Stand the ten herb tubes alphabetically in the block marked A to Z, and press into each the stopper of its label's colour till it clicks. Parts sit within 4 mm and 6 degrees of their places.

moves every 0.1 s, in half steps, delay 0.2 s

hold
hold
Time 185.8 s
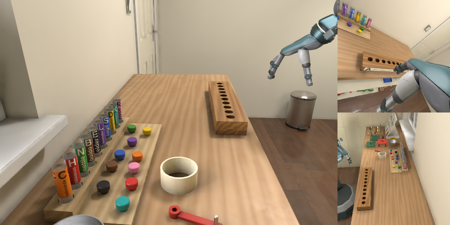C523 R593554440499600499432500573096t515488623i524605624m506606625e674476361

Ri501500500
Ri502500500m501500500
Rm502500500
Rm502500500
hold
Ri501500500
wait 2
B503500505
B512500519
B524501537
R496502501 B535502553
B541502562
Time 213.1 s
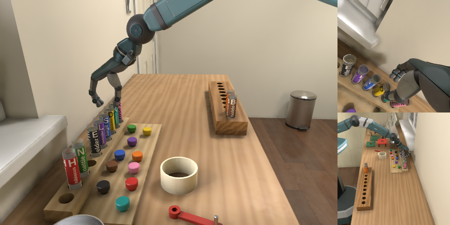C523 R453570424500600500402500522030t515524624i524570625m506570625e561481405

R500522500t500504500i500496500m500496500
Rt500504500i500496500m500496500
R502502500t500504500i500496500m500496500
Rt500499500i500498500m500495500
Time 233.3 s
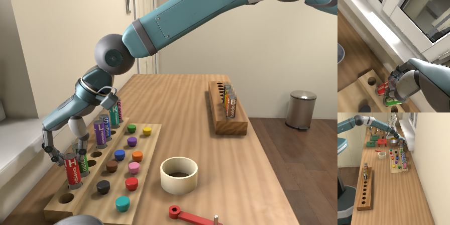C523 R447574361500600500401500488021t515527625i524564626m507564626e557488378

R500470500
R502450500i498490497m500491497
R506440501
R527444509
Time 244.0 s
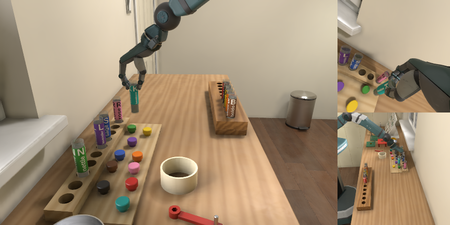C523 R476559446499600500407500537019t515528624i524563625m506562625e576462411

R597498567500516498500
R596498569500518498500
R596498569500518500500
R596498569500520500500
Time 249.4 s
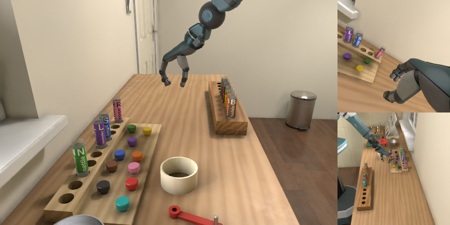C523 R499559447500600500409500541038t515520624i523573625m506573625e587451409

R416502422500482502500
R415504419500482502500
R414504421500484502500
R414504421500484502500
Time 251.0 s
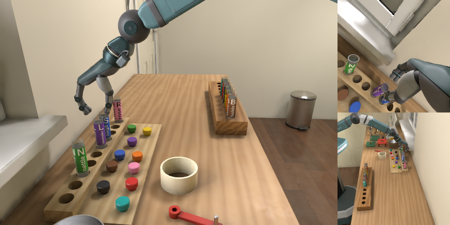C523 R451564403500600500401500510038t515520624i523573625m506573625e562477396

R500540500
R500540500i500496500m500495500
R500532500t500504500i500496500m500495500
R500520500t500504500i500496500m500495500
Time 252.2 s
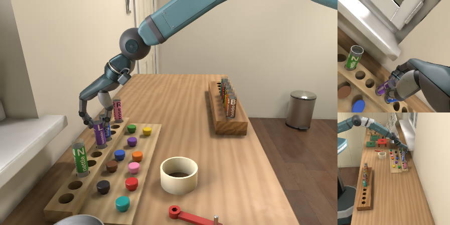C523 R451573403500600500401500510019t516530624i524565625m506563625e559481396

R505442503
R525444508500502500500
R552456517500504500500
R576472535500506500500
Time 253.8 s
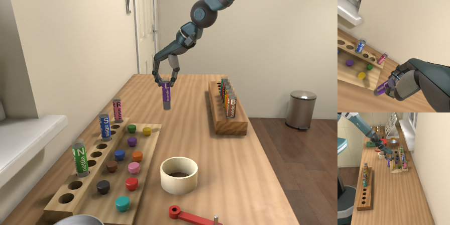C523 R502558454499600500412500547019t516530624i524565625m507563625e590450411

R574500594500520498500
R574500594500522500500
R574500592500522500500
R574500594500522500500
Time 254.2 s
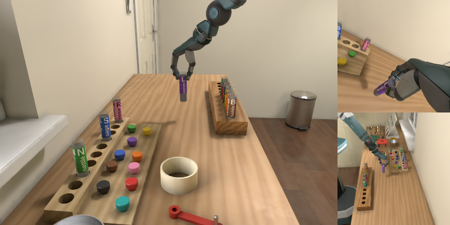C523 R515558470500600500419500559019t516530624i524565625m507563625e596448417

R574500594500522500500
R575500590500522500500
R579500589500522498500
R585502582500522498500
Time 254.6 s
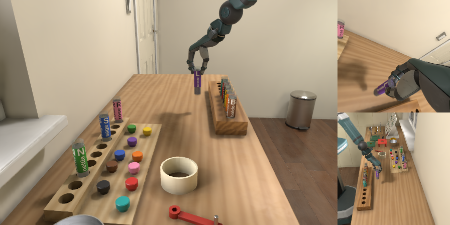C523 R530558489500600500430500572019t516530624i524565625m507563625e601448424

R589502573502520500500
R585504556502518500500
R577506539500516500500
R556512524500510500500
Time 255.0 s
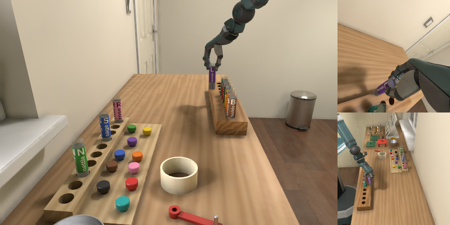C523 R548559504500600500442500581019t516530624i524565625m507563625e607449429

R536514511500506498500
R519510505
hold
hold
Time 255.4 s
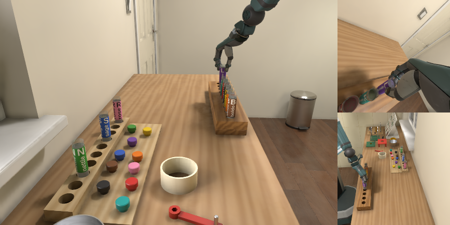C523 R556561507500600500446500584019t516530624i524565625m507563625e609448430

R500500500
hold
R500508500
R500516502
R500524502
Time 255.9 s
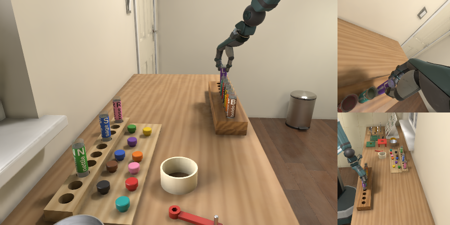C523 R556562507500600500446500584019t516530624i524565625m507563625e609449431

R500530500
R502534499
R504532499
R504522499
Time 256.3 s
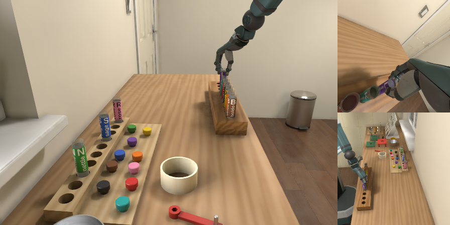C523 R556567508500600500446500584019t516530624i524565625m507563625e607451434

R502510499
hold
hold
R500500500
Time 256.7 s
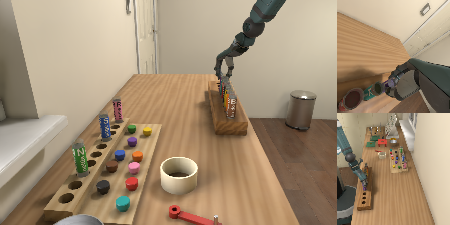C523 R557571507500600500446500584019t516530624i524565625m507563625e607453435

hold
Rt500514496i498493498m499493498
R500502500t500505499i499497499m500498499
Rt500499500i500501500m500501500
Rt500497500i501503500m500503500
R500498500t500496500i500505500m500505500
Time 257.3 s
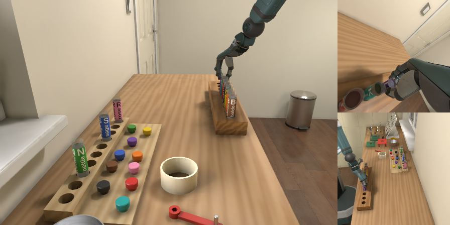C523 R557571507500600500446500584021t516528624i524565625m507563625e607453435

R500486500t500492500i500509500m500511500
R500472500t500494500i500505500m500508500
R500458500m500504500
R497450495
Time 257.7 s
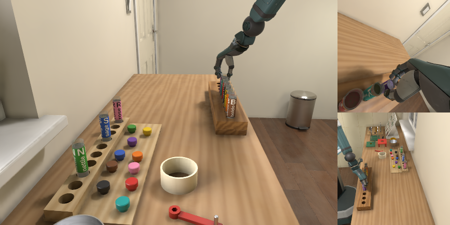C523 R557568507500600500446500584036t516521624i524573625m507573625e608451434

R478458472500494500500
R457474446500488500500
R441488428500482500500
R432494417500480500500
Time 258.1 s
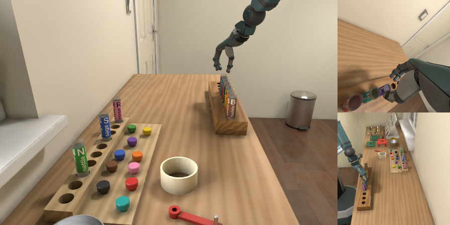C523 R552560502500600500443500582038t516521624i524573625m507573625e609447427

R429498413500478500500
R427498412500478500500
R425500410498476500500
R425500410498476500500
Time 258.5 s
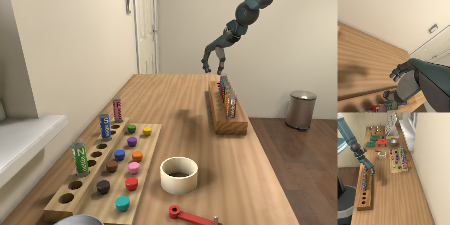C523 R536559482500600500429500570038t516520624i524573625m507573625e605445420

R425500410500476500500
R427500410500478502500
R427500410500478502500
R426502408500478500500
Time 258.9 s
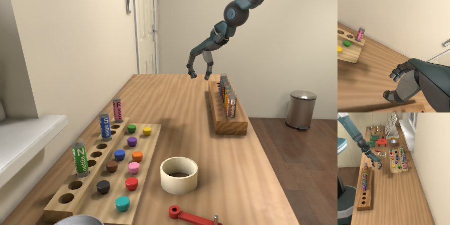C523 R522559464500600500418500557038t516520624i524573625m507573625e600445415

R426502408498478500500
R426502408498478500500
R428502408500478502500
R428502408500478502500
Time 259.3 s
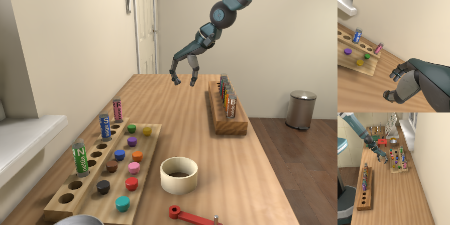C523 R508559447501600500410501544038t516520624i524573625m507573625e594447409

R428502408500478502500
R428502408500480500500
R428502408500480500500
R429502411500482502500
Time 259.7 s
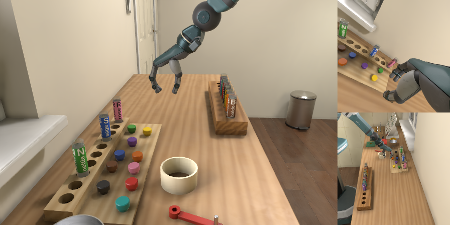C523 R492560426501600500404501528038t516520624i524573625m507573625e586450404

R429502411500482502500
R430502409500482500500
R430502409500482500500
R429504411500484502500
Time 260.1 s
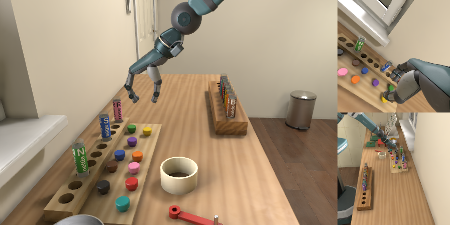C523 R479560410501600500401501516038t516520624i524573625m507573625e578456398

R429504411500486502500
R431504411500486502500
R431504411500486502500
R433504414500486502500
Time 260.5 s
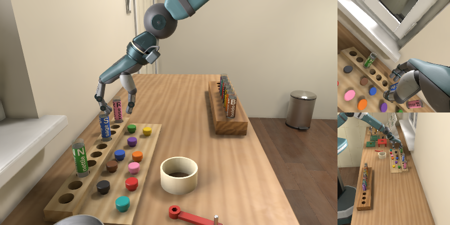C523 R464561392501600500400501504038t516520624i524573625m507573625e569465391

R440506424500488502500
R452508437500490500500
R466508455
R478508472500496502500
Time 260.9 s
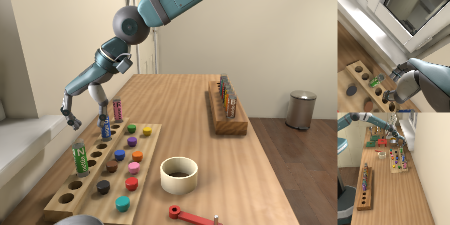C523 R450562374501600500400501494038t516520624i524573625m507573625e562477385

R491506485
hold
hold
hold
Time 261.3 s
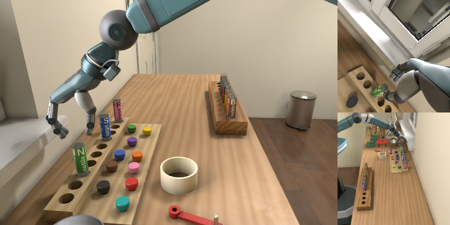C523 R448564372500600500400500493038t516520624i524573625m507573625e560480383

R498514500
R498530500t500505500i500496500m500495500
R500540500
R502540500t499505500i500496500m500495500
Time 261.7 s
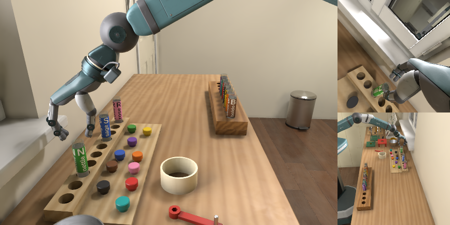C523 R448567372500600500400500493036t516521624i524572625m507572625e559482383

R502530500t499504500i500496500m500495500
R500520502t500504500i500496500m500495500
R500510502t500504500i500496500m500495500
Rt500499500i500496500m500499500
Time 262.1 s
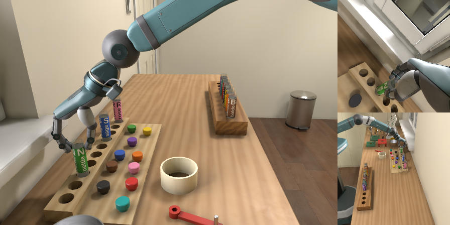C523 R448574372500600500400500493023t515527624i524566625m507565625e558485383

Ri500496500m500501500
Rt500502500i499500500m500499500
R500498500t501510498i499498499m500495498
R500486500t502516496i499495498m499492497
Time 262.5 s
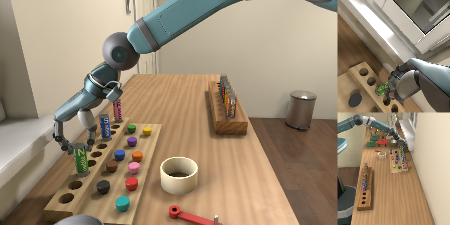C523 R448574372500600500400500493022t515527625i524564625m507564626e558485383

R500470500t501512497i499495499m499494498
R500452500t501513497i499494499m500493498
R503440503t501513496i499494498
R512444517500502500500t501514496i499493498m500492497
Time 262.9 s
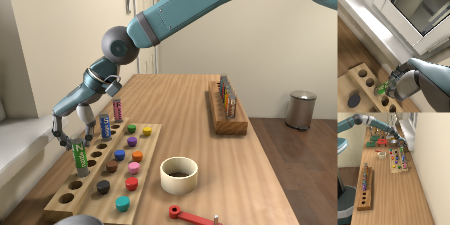C523 R448568372500600500400500493020t515529624i524564625m506564625e559482383

R526456535500506500500t501515496
R543472562500510500500
R556486582500512500500
R562496593500514498500i499492498m499491497
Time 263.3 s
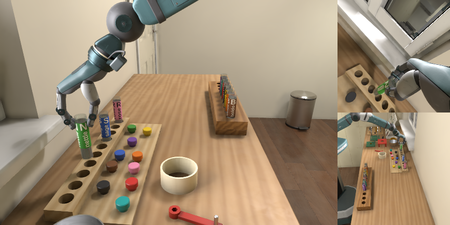C523 R453559379500600500400500497019t515529624i524564625m507564625e564472386

R564498594500516498500t501517494i499491497m499490496
R563498596500516498500t501519494
R563498596500518498500
R563500598500518500500
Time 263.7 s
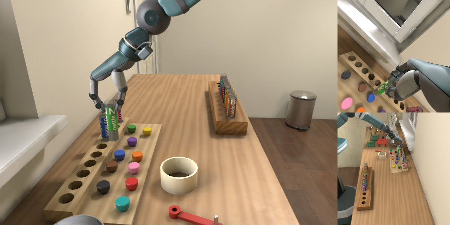C523 R467558399500600500400500509019t515529624i524563625m506563625e572461393

R563500598500518500500
R565500598500518498500
R565500598500518498500
R565500598500520498500
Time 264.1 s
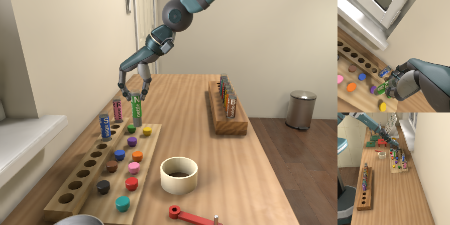C523 R482558421500600500403500524019t515529624i524563625m506563625e580455400

R565500598500520498500
R565500598500520500500
R563500598500520500500
R565500598500520498500
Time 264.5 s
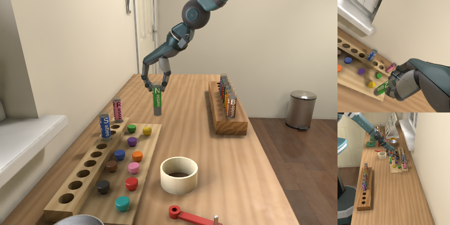C523 R493558439500600500407500536019t515529624i524563625m506563625e586451407

R565500598500522498500
R565500598500522500500
R567500599500522500500
R567498599500522500500
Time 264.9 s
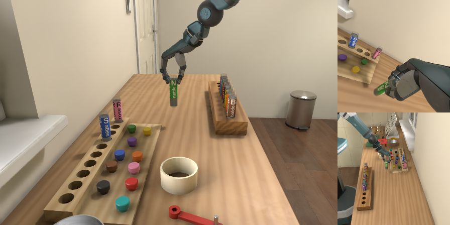C523 R506558459500600499414500551019t515529624i524563625m506563625e592449414

R567498599500522500500
R567500599502520499500
R567500599502520499500
R567500599500522500500
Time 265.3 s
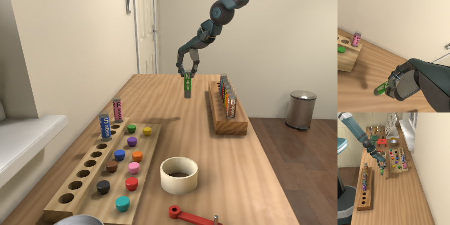C523 R519558479500600500423500564019t515529624i524563625m506563625e597449420

R567500597500522500500
R569500595500520500500
R572500594500520500500
R577500589502520500500
